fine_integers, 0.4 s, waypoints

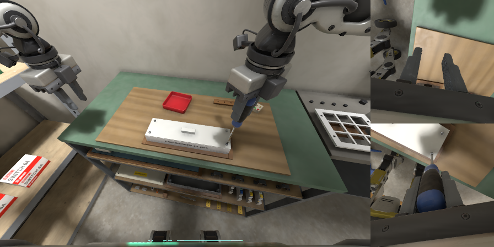R 352 -141 208, 0 0 -100, 49 -87 0, 29. L 441 338 168, 0 0 -100, 98 -19 0, 33. Base. Head 0 50. Camera 117 0 450, 64 0 -77, 0 -100 0
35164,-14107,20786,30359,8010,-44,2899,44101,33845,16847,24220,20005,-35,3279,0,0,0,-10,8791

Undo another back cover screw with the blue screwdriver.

35081,-13978,21062,30978,-5131,-55,0,44088,33864,16862,24205,19994,63,3279,-20,-3,-2,52,8618
